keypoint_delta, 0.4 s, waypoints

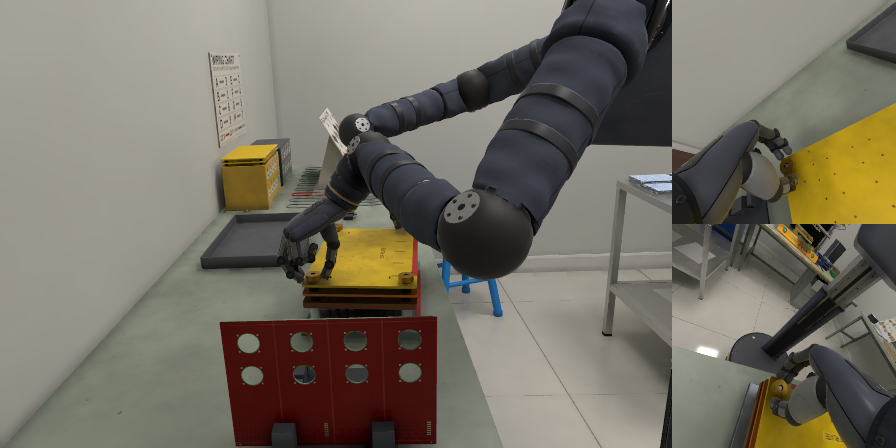R 136 338 1097, 0 100 -1, 93 0 -36, 28, tips 15 25 124, 24 68 125, 6 68 125, -10 40 66, -21 39 59. L -57 338 846, 1 100 2, 100 -1 -3, 27, tips 15 -25 124, 24 -68 125, 6 -68 125, -10 -40 66, -22 -39 60. Base. Camera 448, -1 29 96, 100 5 0

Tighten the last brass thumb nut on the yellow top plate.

R499500499509500485494500520t500505500i499496500m500496500r500500500l500500500 L501500502489500512511500483t500492499i499506499m500505499r500500500l500500500 B500500500
